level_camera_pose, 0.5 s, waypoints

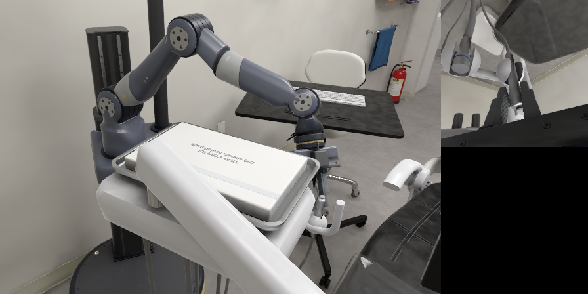R 233 493 650, 14 83 -54, 97 1 26, 21. Camera 1528, 1 48 88, 100 -3 0
R558623413514583446597501526021

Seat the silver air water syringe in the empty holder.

R558623413514583446597501526044
